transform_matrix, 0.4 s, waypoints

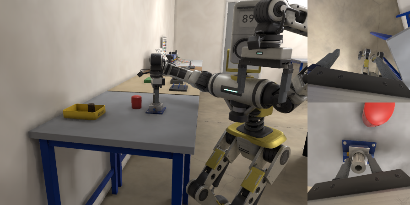R 319 -309 63, 0 0 -100, -46 -89 0, 49. L 401 323 229, 0 0 -100, 0 -100 0, 110. Base. Camera 970 675 365, -52 -81 -26, -84 54 0
right matrix: 0.887 -0.461 0.001 0.319 -0.461 -0.887 -0.001 -0.309 0.001 0.000 -1.000 0.063; gripper: 0.049
left matrix: 1.000 0.000 0.000 0.401 0.000 -1.000 -0.001 0.323 0.000 0.001 -1.000 0.229; gripper: 0.110
base: 0.000 0.000 0.000

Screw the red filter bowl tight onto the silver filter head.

right matrix: 0.887 -0.461 0.003 0.319 -0.461 -0.887 0.001 -0.309 0.002 -0.002 -1.000 0.065; gripper: 0.055
